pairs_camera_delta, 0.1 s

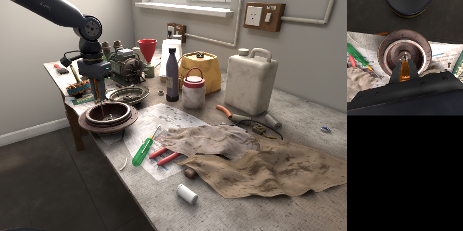R -257 -69 779, 0 87 49, -85 -26 45, 19. Base. Camera 461, 0 -87 -49

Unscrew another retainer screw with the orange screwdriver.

position x=-1 y=-1 z=-1 rotation rx=+0.0 ry=+23.0 rz=+13.1 grip=-19 | base forward=+0 left=+0 turn_left=+0.0
